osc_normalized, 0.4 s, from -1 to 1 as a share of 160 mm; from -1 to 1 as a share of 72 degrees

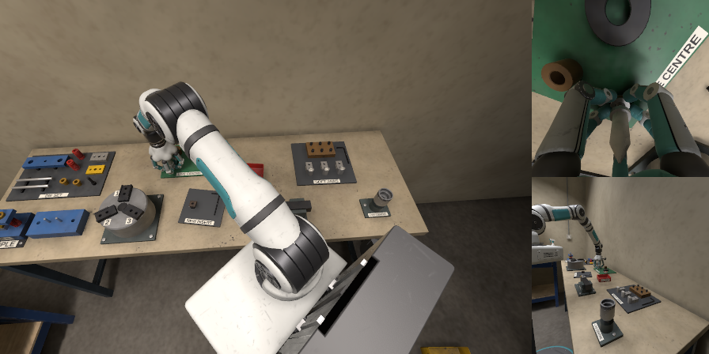R 715 -15 19, 0 0 -100, -39 92 0, 25, tips 0 -22 143, 20 -7 143, 12 16 143, -11 15 142, -19 -6 143. Camera -6 136 842, 40 -40 -83, -71 -71 0

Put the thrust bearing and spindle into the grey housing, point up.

[0.000, 0.007, 0.031, 0.000, 0.000, 0.000, 0.40, 0.000, -0.109, 0.049, 0.138, -0.043, 0.069, 0.092, 0.125, 0.069, -0.081, 0.118, 0.068, -0.147, -0.045, 0.068]
